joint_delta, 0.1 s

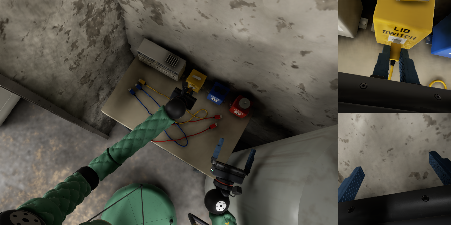R joints -5 38 -29 138 -55 -40 -96, 604 -183 373, 97 14 21, 18 -97 -17, 110. L joints 10 7 -23 99 -5 -68 23, 790 83 56, 66 -3 -75, -4 -100 0, 17. Torso joints 945. Base. Camera 415 -7 1380, 18 9 -98, 48 -88 0

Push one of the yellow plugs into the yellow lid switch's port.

R501500500498501501500500 L511497501485502506499483 B500500500
